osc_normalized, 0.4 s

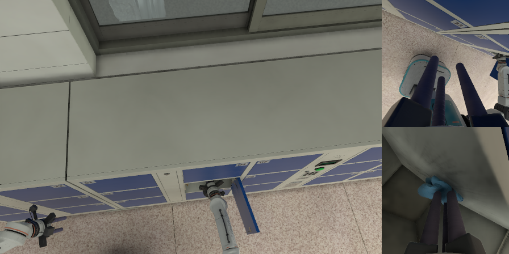R 743 -472 397, 80 28 -53, -50 -18 -85, 15. L 401 196 760, 24 -24 -94, 67 -66 34, 44. Camera 343 -408 2153, 37 3 -93, 6 -100 0

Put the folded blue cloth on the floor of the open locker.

[0.021, 0.005, 0.035, 0.003, -0.003, -0.001, 0.35, 0.000, 0.000, 0.000, 0.000, 0.000, 0.000, 0.24]
